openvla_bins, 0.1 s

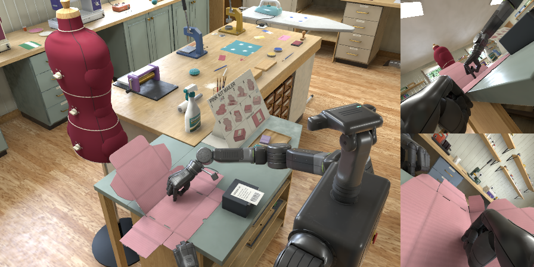R -107 276 1459, -31 84 45, -75 8 -66, 0, tips 21 44 80, 17 48 124, 6 43 74, -10 40 66, -22 39 60. L -52 436 1292, -20 15 97, 21 97 -11, 0, tips 21 -44 80, 17 -48 125, 6 -44 74, -10 -40 67, -22 -38 60. Base. Camera 1920, -2 -82 -58

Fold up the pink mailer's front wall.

128 128 128 128 128 128 0 128 128 128 128 128 128 128 128 128 128 128 128 128 128 128 122 123 132 131 124 127 0 128 128 128 128 128 128 128 128 128 128 128 128 128 128 128 128 128 128
